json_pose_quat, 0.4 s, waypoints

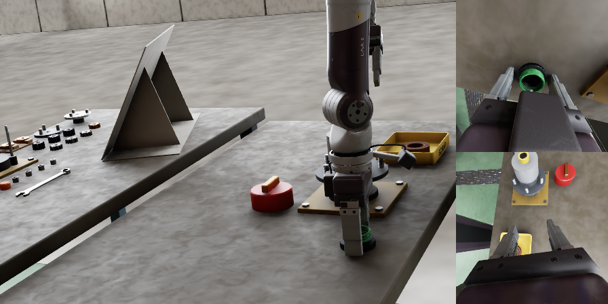R 387 -76 190, -4 64 -77, 100 5 0, 60. L 336 377 15, 1 0 -100, 1 -100 0, 74. Base. Camera 115 1550 520, 33 -90 -27, -94 -31 -12
{"right": {"position": [0.387, -0.076, 0.190], "rotation": [0.249, -0.648, -0.681, -0.234], "gripper": 0.060}, "left": {"position": [0.336, 0.377, 0.015], "rotation": [0.000, -1.000, -0.003, -0.003], "gripper": 0.074}, "base": [0.000, 0.000, 0.000]}

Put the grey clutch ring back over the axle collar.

{"right": {"position": [0.387, -0.077, 0.190], "rotation": [0.249, -0.650, -0.679, -0.235]}, "left": {"rotation": [0.000, -1.000, 0.002, -0.004], "gripper": 0.046}}
